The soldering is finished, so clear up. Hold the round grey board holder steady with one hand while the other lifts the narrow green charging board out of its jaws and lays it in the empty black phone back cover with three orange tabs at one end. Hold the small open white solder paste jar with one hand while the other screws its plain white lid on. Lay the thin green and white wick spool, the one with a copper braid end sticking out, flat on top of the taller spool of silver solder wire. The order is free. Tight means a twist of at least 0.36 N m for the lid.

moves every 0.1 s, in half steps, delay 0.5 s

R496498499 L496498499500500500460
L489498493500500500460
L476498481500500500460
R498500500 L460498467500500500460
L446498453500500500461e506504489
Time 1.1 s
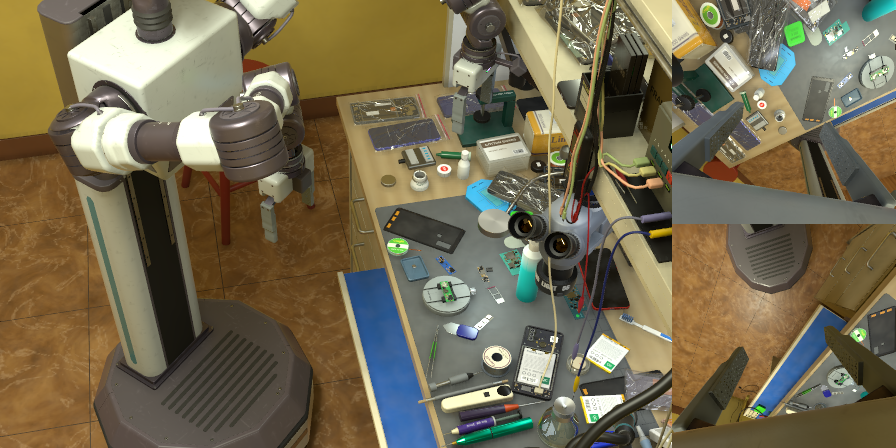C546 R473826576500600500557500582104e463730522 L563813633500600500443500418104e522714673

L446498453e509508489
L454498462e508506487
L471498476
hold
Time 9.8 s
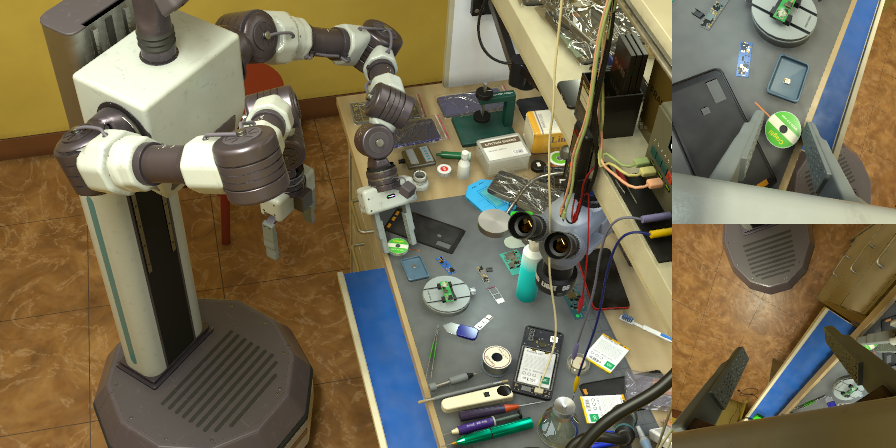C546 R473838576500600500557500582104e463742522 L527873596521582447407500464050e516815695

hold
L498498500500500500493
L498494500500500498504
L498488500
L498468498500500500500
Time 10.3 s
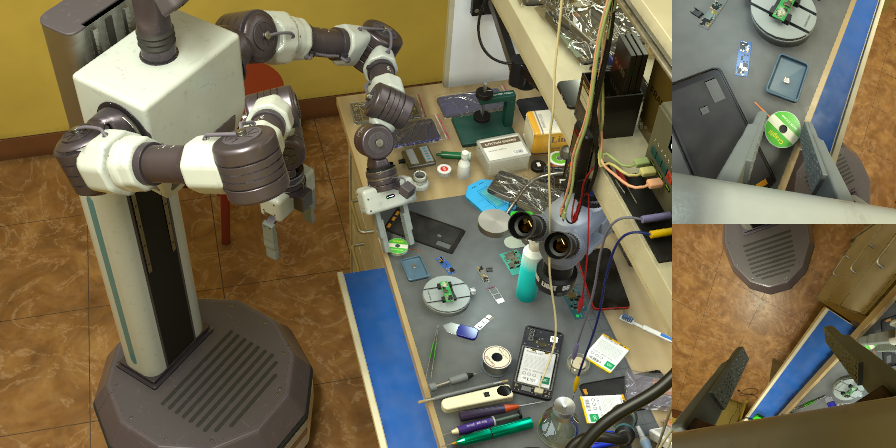C546 R473838576500600500557500582104e463742522 L526873596521582447407500464043e516815695

L499444496
L507438477500494500500e547470452
L519450444502482500500e567470402
L529468413504474502500e576468361
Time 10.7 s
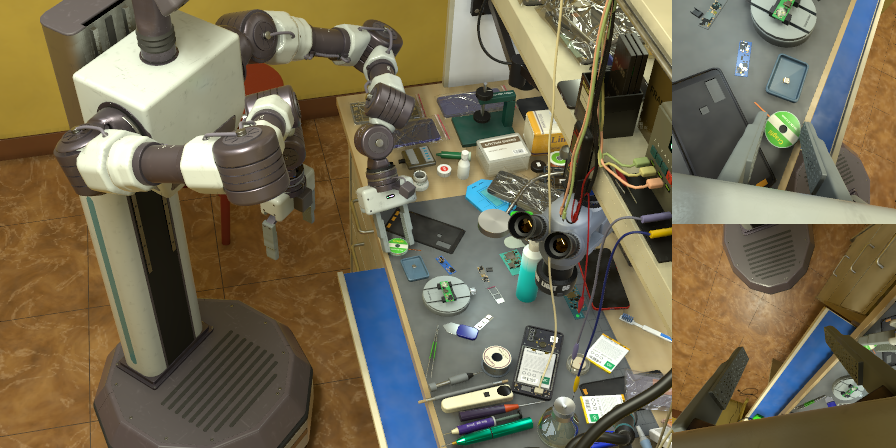C546 R473838576500600500557500582104e463742522 L526873596521582447407500464043e516815695

L536482396504470502500e568462345
L536492392502468500500e552456347
L536494392502466498500e540446350
L536492396500468498500e522440360
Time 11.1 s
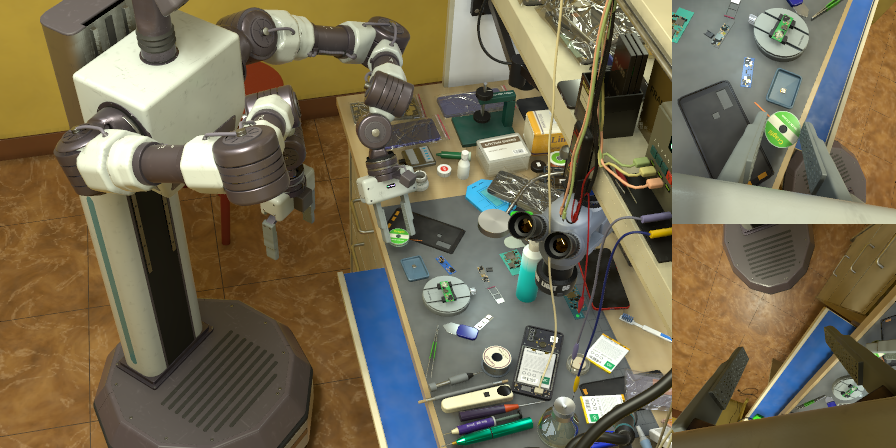C546 R473838576500600500557500582104e463742522 L527864595522582447407500462043e521811691

L536492394500468500500e509438364
L536494394498468500500e495438368
L538496392498466498500e483448367
L542496396496468498500e471470381
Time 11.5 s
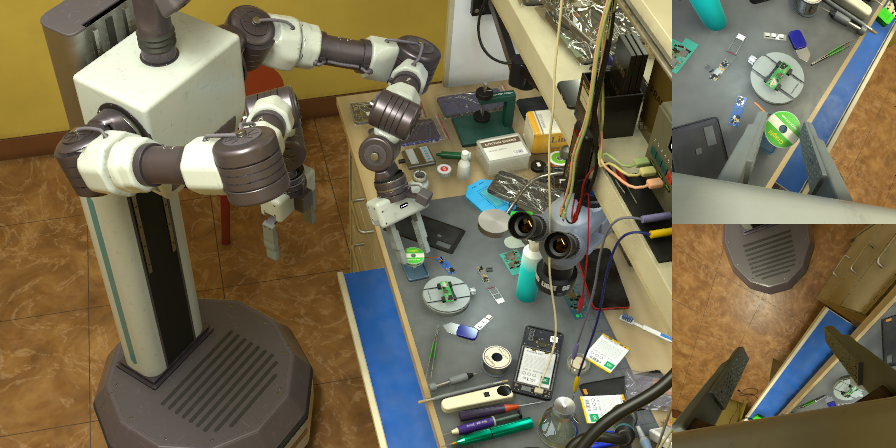C546 R473838575500600500557500582104e463742522 L534860575530583454417500445043e535803661

L545496401496470498500
L549496416496478498500
L551500434
L555502451
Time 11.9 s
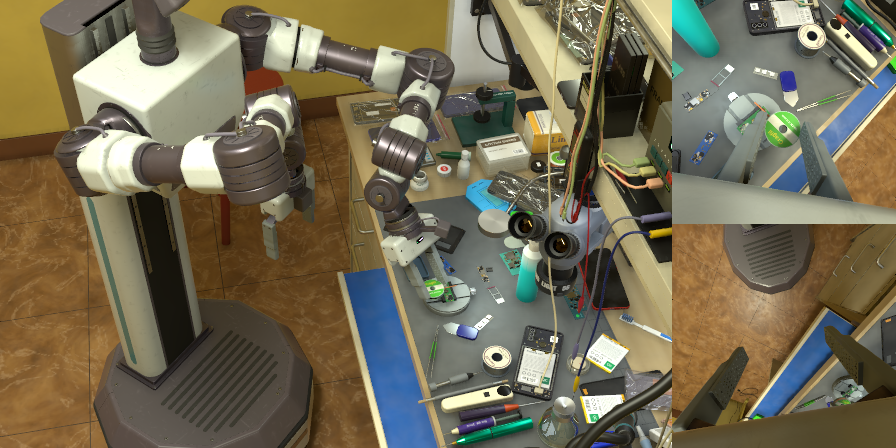C546 R473838576500600500557500582104e463742523 L543859553541583462432500427043e538790633

L558502459
L555504465
L542504473
L524502483
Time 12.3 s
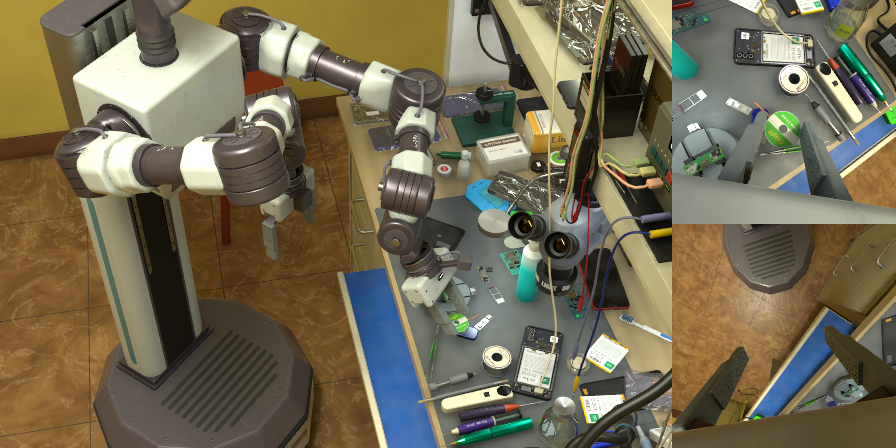C546 R473838575500600500557500582104e463742523 L554858531550582471449501414043e530786608

hold
hold
hold
L498500502
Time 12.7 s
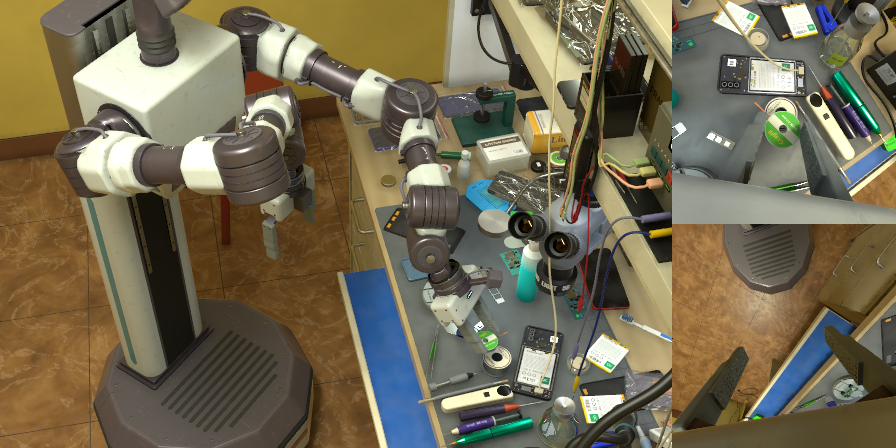C546 R473838575500600500557500582104e463742523 L565859524550582471449501414043e527786604

L498502502
L500510502500498500500
L501518504
L503526504
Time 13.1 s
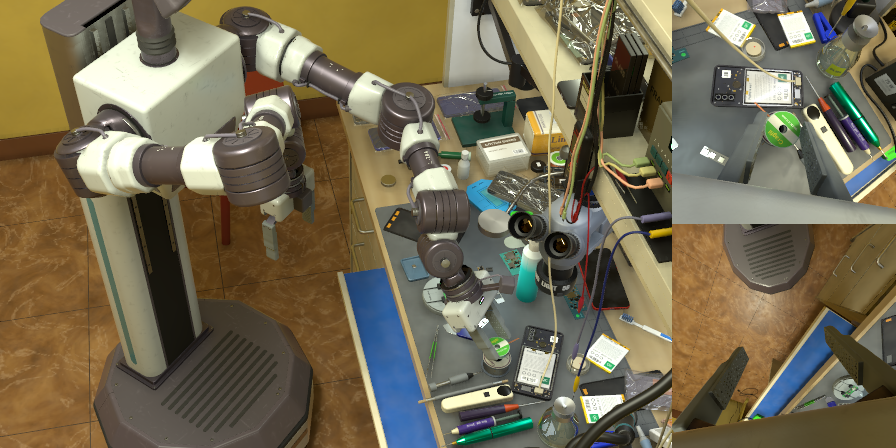C546 R473838575500600500557500582104e463742522 L568859521550582471449500414043e526786602

L503526504500500502500
L499522504
L498514502
hold
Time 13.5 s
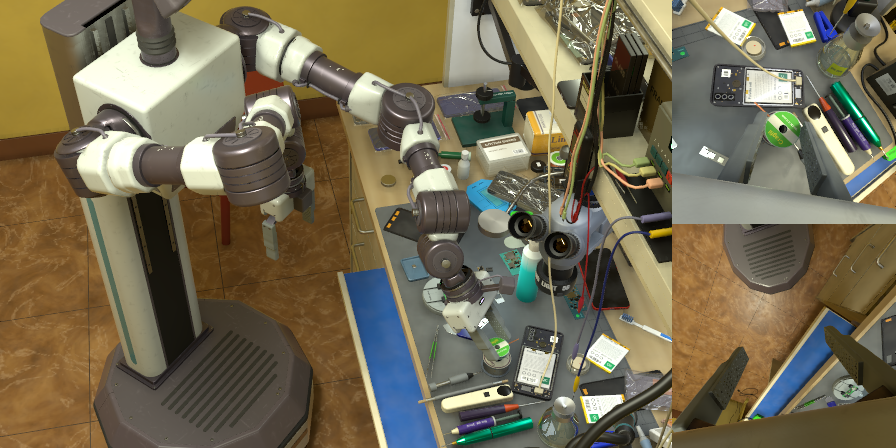C546 R473838575500600500557500582104e463742522 L569860521550582471449500414043e526786602

L498502502
hold
hold
L498500502500500500511
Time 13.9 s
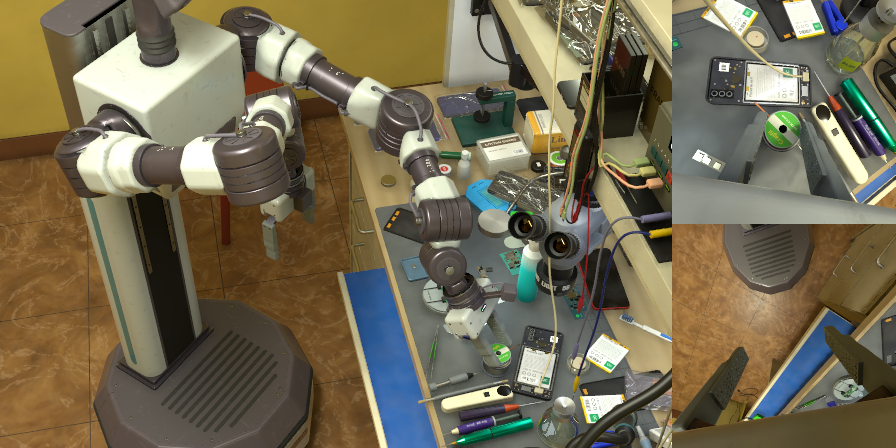C546 R473838575500600500557500582104e463742522 L570866522549582471450500414043e525790602

hold
L498498502
L498498502
L498492502
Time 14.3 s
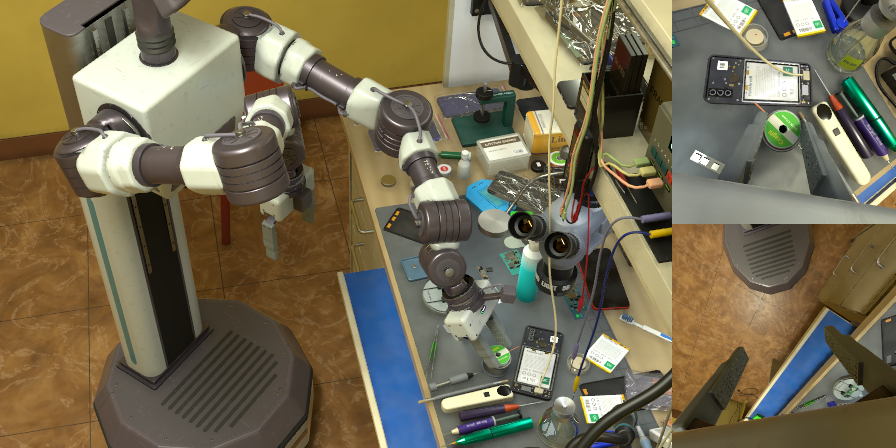C546 R473838575500600500557500582104e463742522 L570866522549582471449500414043e525790602

L496482501
L491462505
L480450516
L450460542
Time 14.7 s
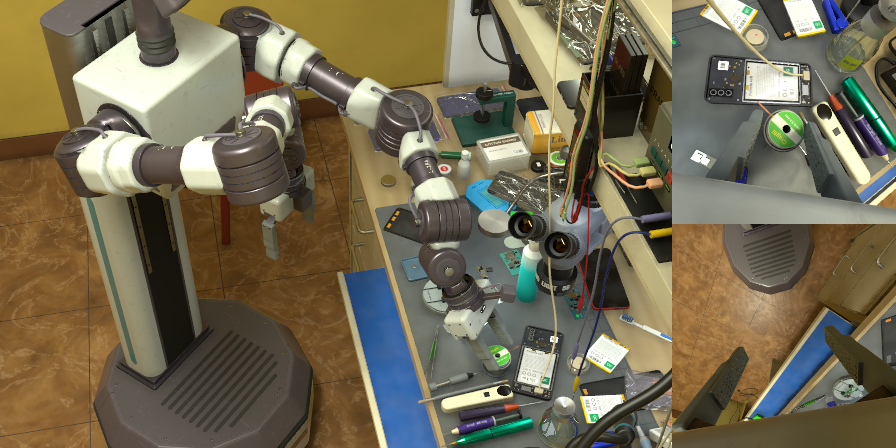C546 R473838575500600500557500582104e463742522 L570866522549582471449500414054e525790602

L425478563502502498507e526498548
L433494566515520496500e523492541
L452500556530544490500
L473504541544568486500
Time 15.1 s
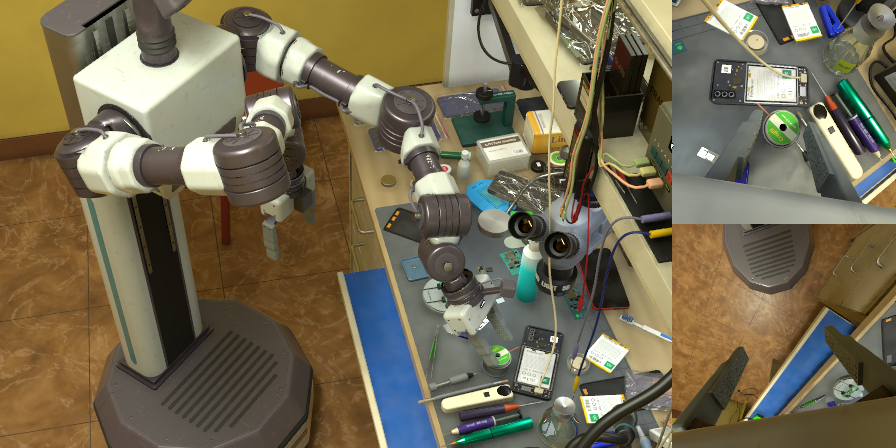C546 R473838575500600500557500582104e463742522 L569861523549582471449500414054e526788603

R500500498502502498500 L483504526555584483500
R510502485509512495500 L490502519557592483500
R522506469518526488500 L488502519557596483500
R539508449530544484500 L490502517553598483500e500464498
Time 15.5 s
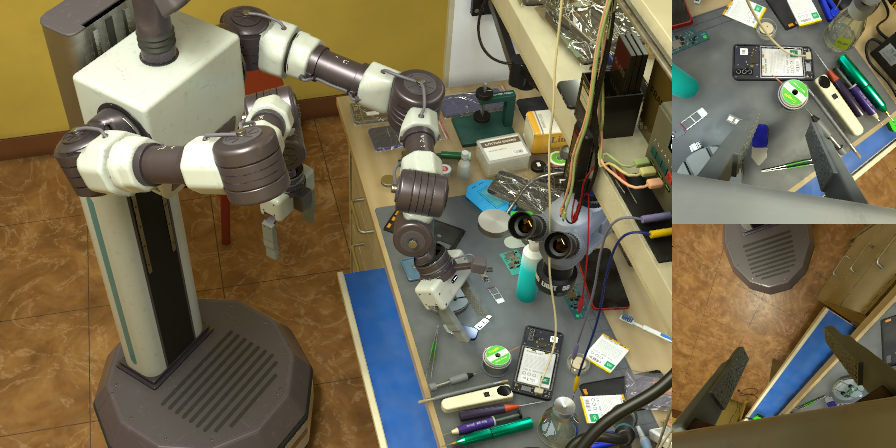C546 R473838576500600500557500582104e463742522 L557857534549583471442506419061e531786611

R551510434540556483500 L490502517550598484500
R556510425548560484500 L490502519548600486500
R556510423552560487500 L490504519546600488500
R558508425556558491500 L493502521546602488500
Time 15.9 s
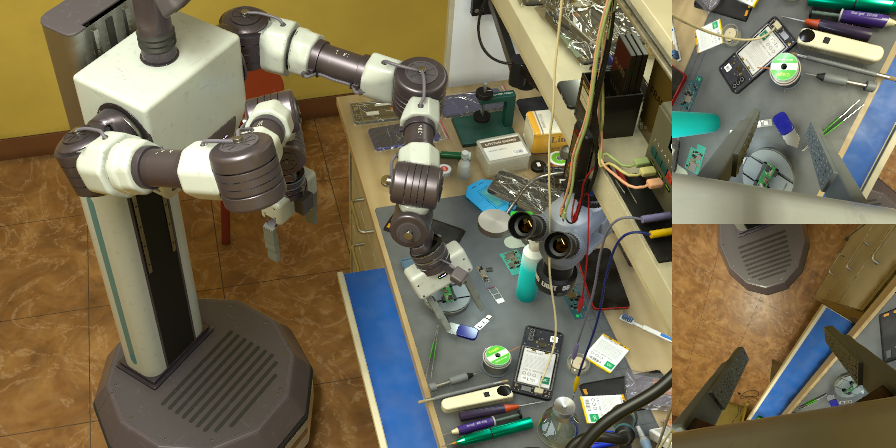C546 R475839574502600504562496578104e462743520 L553858540543587475411536474061e533781614

R560506425557556495500e379586434 L493502523544602488500e497468496
R560504423561552500500 L493502523540604489500e497468496
R558504423562548502500 L493502523539604491500
R556504423566546506500 L495502524537604493500
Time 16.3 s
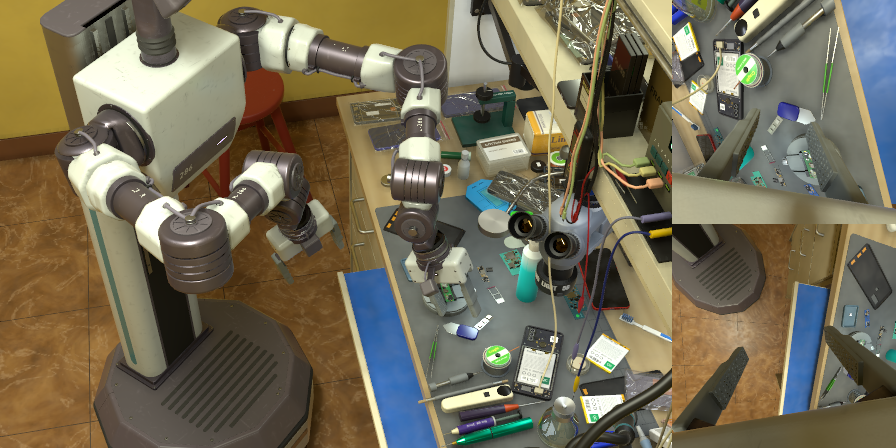C546 R485841560519594529584469544104e444756494 L552859543536591479424542550061e533774614

R558502423567542509500 L495502522535606494500
R558502429569536511500 L497502524533606496500
R558502439569532513500 L495502524531608496500e493474493
R560510469557524513500 L495502524529608498500
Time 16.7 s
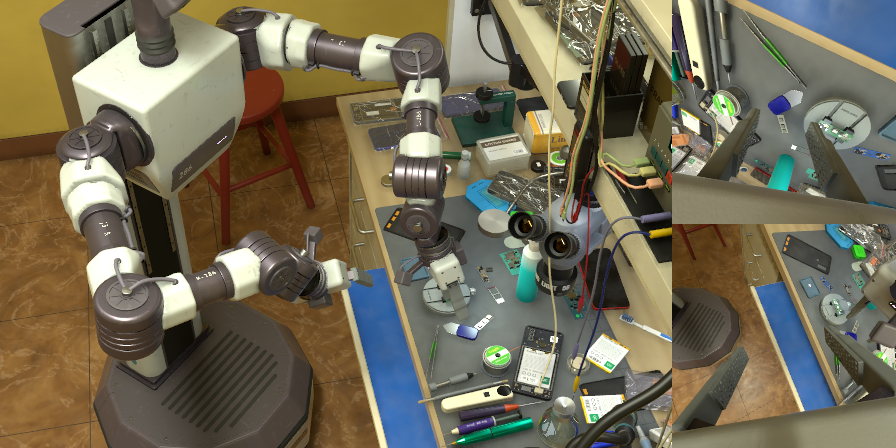C546 R499843542539573557591461487104e415777478 L550860548529594484492519598061e533766614

R564520500541516509500 L493502523527610497500
R561528540522506505500 L495502524524608499500e498492500
R558532566 L495502526522610501500
R554534580 L495502526522610503500e502508500
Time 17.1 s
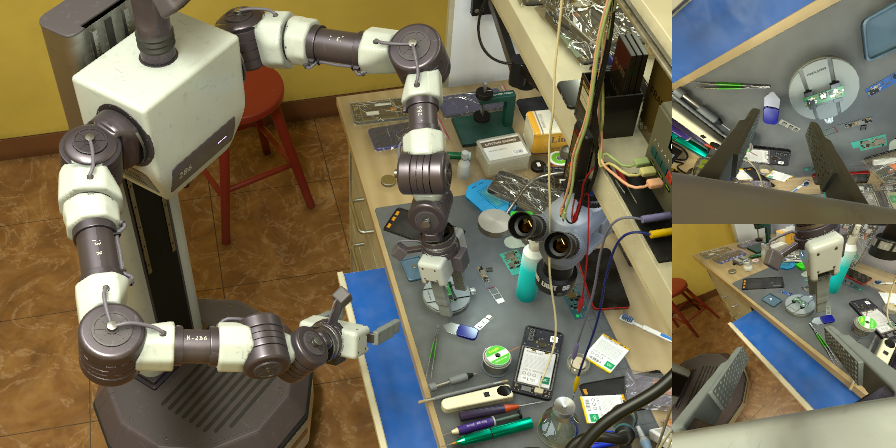C546 R511844527551544573585485449104e411792478 L550861552521597488563496578061e532761614

R552534579 L493500523520610503500e504514502
R551534577 L493502523516608504500e505516505
R553534575 L495502522513610506500e504512502
R551534575 L495502522513610506500e502512500
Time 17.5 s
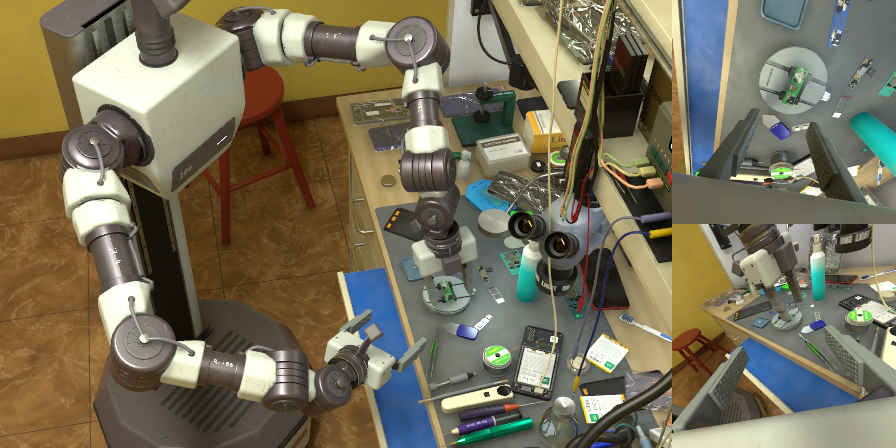C546 R522848529554532578582501443104e419800483 L549861556515599491597487519061e532757614

R549532575 L493502521511608507500
R540528562 L493502519507590507500
R529518544 L496498514503566504500
R513508522 L497498508502536502500
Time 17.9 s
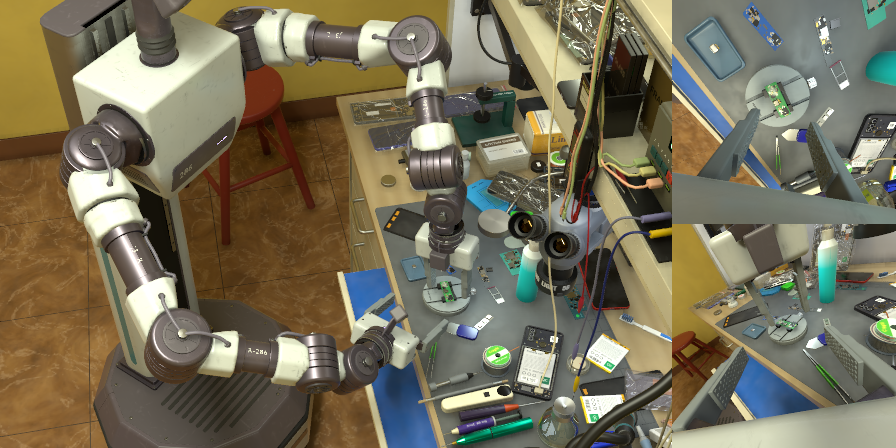C546 R533856545554532578582500443104e431807490 L548862560507600496582492444061e532758615

R503502508
hold
L498498500500500500500
L498498502
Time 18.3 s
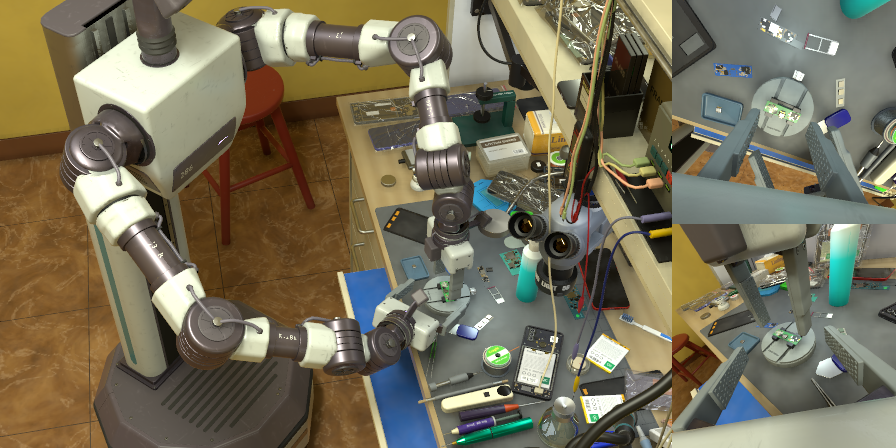C546 R543863559554532578582500443104e443813502 L547863564500600499523499403061e532758616

hold
hold
hold
R496496501 L498498502
